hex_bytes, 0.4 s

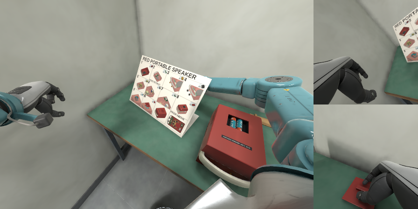R 180 461 646, -54 81 24, 41 0 91, 12, tips 16 28 124, 15 66 126, 6 43 75. L -316 241 253, -11 91 41, 26 42 -87, 23, tips 15 -20 124, 15 -73 125, 6 -43 74. Base. Head -29 43. Camera 482, 0 68 73, 100 0 0

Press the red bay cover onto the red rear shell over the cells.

800800800800800800FA17FF857801803781803800800800800800800800800800C25800800800800800800800800800800800800800800
